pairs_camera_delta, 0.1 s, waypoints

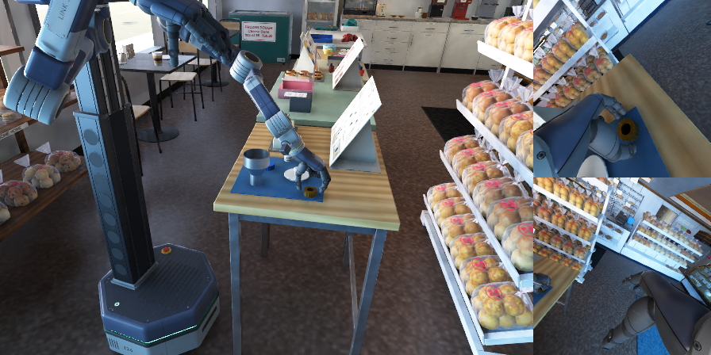R -125 -229 697, 21 78 59, 95 -2 -31, 96, tips 15 -12 123, 21 106 124, 4 106 125, -13 107 122, -28 104 102. L 146 33 1210, -2 88 48, -99 -8 9, 57, tips 15 -11 125, 24 -83 126, 6 -82 125, -10 -40 66, -22 -39 59. Base. Camera 1460, 2 -88 -48

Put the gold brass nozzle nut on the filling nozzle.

R: position x=+1 y=-1 z=+0 rotation rx=-0.1 ry=+0.0 rz=+0.0 thumb thumb_x=+0 thumb_y=+0 thumb_z=+0 | L: position x=+0 y=+5 z=+3 rotation rx=-0.1 ry=+0.0 rz=-0.1 grip=-5 thumb thumb_x=+0 thumb_y=-3 thumb_z=+0 index index_x=+0 index_y=+3 index_z=+0 middle middle_x=+0 middle_y=+4 middle_z=+0 ring ring_x=+0 ring_y=+0 ring_z=-1 little little_x=+1 little_y=+0 little_z=+0 | base forward=+0 left=+0 turn_left=+0.0
